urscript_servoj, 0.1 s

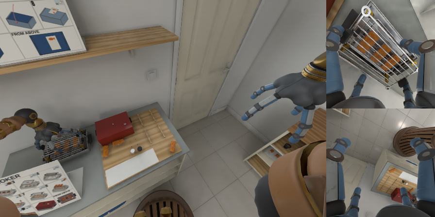R joints 104 95 -64 136 113 -104 -54, 355 -479 530, 0 0 -100, 0 100 0, 195, tips 0 -110 179, 109 0 179, 0 109 179, -109 0 179. L joints 81 79 -107 85 80 -73 27, 582 656 128, 0 0 -100, -94 -34 0, 140, tips 0 80 179, 122 0 173, 0 -80 179, -121 -1 173. Torso joints 523. Base. Camera 112 -9 905, 66 -8 -75, -12 -99 0
servoj([1.8210, 1.6586, -1.1150, 2.3749, 1.9651, -1.8109, -0.9482]) # right
rq_move(0) # right
set_thumb([0.000, -0.110, 0.179]) # right
set_index([0.109, 0.000, 0.179]) # right
set_middle([0.000, 0.109, 0.179]) # right
set_ring([-0.109, 0.000, 0.179]) # right
servoj([1.4164, 1.3789, -1.8669, 1.4919, 1.3935, -1.2666, 0.4776]) # left
rq_move(72) # left
set_thumb([0.000, 0.080, 0.179]) # left
set_index([0.122, 0.000, 0.173]) # left
set_middle([0.000, -0.080, 0.179]) # left
set_ring([-0.121, -0.001, 0.173]) # left
set_torso([0.523])
set_base([0.000, 0.000, 0.0000])

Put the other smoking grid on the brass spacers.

servoj([1.4177, 1.3719, -1.8685, 1.4885, 1.3877, -1.2603, 0.4709]) # left
set_thumb([0.000, 0.079, 0.179]) # left
set_index([0.106, 0.000, 0.180]) # left
set_ring([-0.106, -0.001, 0.180]) # left
